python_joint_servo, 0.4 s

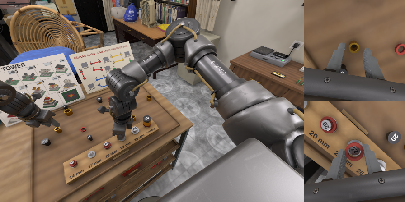R joints 103 13 -112 116 -58 -5 -49, 453 -49 81, 10 18 -98, 87 -50 0, 34. L joints 98 25 -116 74 -59 9 -68, 663 236 73, 18 -11 -98, -50 -86 0, 36. Torso joints 704. Base. Camera 122 -38 593, 63 -33 -71, -46 -89 0
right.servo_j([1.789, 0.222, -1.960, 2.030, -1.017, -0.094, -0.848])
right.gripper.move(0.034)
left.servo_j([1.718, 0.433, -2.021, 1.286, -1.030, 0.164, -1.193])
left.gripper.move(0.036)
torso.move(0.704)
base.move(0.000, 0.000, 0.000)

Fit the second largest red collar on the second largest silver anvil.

right.servo_j([1.764, 0.218, -1.975, 2.018, -1.006, -0.119, -0.862])
right.gripper.move(0.000)
left.servo_j([1.666, 0.429, -2.028, 1.273, -0.992, 0.132, -1.200])
